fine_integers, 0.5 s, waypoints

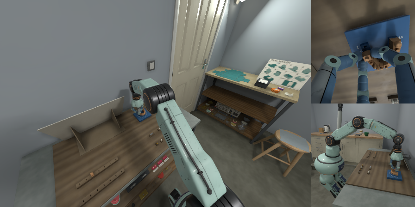R 618 -141 61, 4 1 -100, -71 -70 -4, 11, tips 0 -9 146, 20 12 147, -7 3 147. Base. Camera 41 154 650, 60 -51 -61, -64 -77 0
61760,-14083,6135,-28714,12082,-472,1116,0,-947,14638,2038,1172,14661,-698,340,14675,0,0,0

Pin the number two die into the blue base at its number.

61760,-14083,5535,-28715,12080,-474,759,0,-866,14598,1861,1035,14600,-465,281,14570,18,-24,-4
